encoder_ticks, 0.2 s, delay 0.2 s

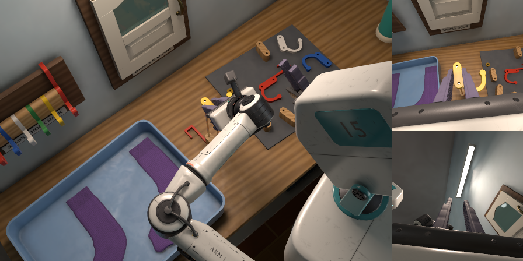R joints 19 68 -71 111 59 98 -153, 374 -291 349, 44 19 88, 88 -31 -37, 30. L joints 95 1 -87 98 -127 86 82, 510 -118 271, 65 -18 -74, -27 -96 0, 23. Torso joints 399. Base. Camera 98 384 1331, 33 -34 -88, -81 -59 -8
2269,2825,1238,3306,2719,3159,308,30,3123,2062,1055,3164,602,3025,2984,23,399,0,0,2048

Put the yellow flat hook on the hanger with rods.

2269,2825,1239,3306,2719,3159,308,30,3114,2064,1047,3164,592,3018,2989,0,399,0,0,2048
